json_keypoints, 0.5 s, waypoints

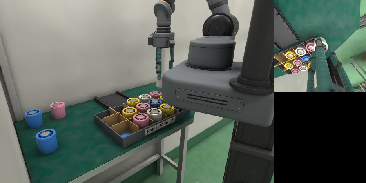R 300 -192 140, 0 -1 -100, -3 -100 1, 56. Base. Camera -38 618 389, 48 -80 -36, -86 -51 -1
{"arm": {"points": [300.7, -190.7, 260.1, 301.3, -154.1, 139.7, 299.2, -229.9, 140.5]}, "base": [0.0, 0.0, 0.000]}

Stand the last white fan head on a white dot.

{"arm": {"points": [323.6, 2.3, 259.2, 324.5, 37.7, 139.3, 322.5, -32.4, 139.1]}}
